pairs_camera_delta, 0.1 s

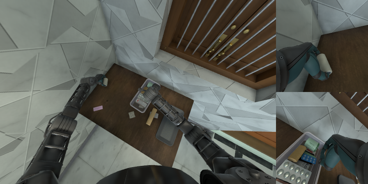R 127 -6 793, 2 36 93, 56 -78 29, 0, tips 17 38 105, 20 48 106, 7 44 65, -10 43 58. L -327 -102 912, 20 37 91, -1 93 -37, 45, tips 15 -7 123, 15 -89 125, 6 -43 68, -10 -41 60. Base. Head -6 69. Camera 1605, 0 -36 -93

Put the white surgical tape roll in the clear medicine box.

R: position x=-1 y=+1 z=+0 thumb thumb_x=+0 thumb_y=-2 thumb_z=+1 index index_x=-1 index_y=+2 index_z=+1 middle middle_x=+0 middle_y=+0 middle_z=+0 ring ring_x=+0 ring_y=+0 ring_z=-2 | L: position x=+0 y=+0 z=+0 grip=-15 thumb thumb_x=+0 thumb_y=-3 thumb_z=+0 index index_x=+0 index_y=+5 index_z=+0 middle middle_x=+0 middle_y=+0 middle_z=+0 ring ring_x=+0 ring_y=+0 ring_z=+0 | base forward=+0 left=+0 turn_left=+0.0 | head pan=+0.0 tilt=-0.1
